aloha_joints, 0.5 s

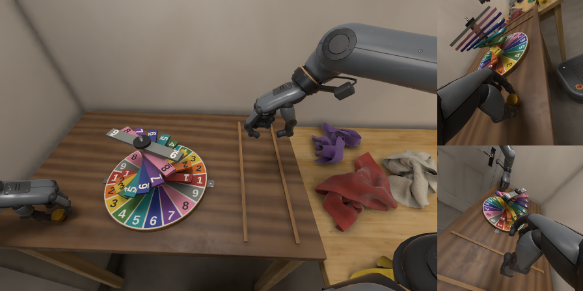R joints 60 101 -47 127 131 -62 -29, 442 -214 191, -14 2 -99, 36 93 -3, 24, tips 17 19 107, 26 74 109, 6 44 75, -13 41 66. L joints 72 106 -91 116 136 -47 -72, 439 350 30, -1 0 -100, -30 95 0, 13, tips 15 -26 123, 25 -67 124, 6 -44 70, -13 -40 61. Torso joints 629. Base. Camera 128 -18 524, 67 -15 -73, -22 -98 0
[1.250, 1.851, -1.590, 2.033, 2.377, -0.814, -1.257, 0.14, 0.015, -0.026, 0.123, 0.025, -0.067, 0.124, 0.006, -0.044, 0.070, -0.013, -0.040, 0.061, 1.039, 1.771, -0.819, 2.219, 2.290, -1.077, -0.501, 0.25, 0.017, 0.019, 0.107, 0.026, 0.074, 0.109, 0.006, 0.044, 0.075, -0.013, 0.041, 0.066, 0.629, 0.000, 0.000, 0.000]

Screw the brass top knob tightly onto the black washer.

[1.359, 1.891, -1.448, 2.121, 2.343, -0.935, -1.012, 0.00, 0.019, -0.037, 0.121, 0.024, -0.056, 0.121, 0.006, -0.044, 0.064, -0.013, -0.041, 0.057, 1.038, 1.770, -0.820, 2.218, 2.289, -1.078, -0.501, 0.25, 0.018, 0.019, 0.108, 0.027, 0.074, 0.110, 0.006, 0.044, 0.074, -0.013, 0.041, 0.066, 0.629, 0.000, 0.000, 0.000]
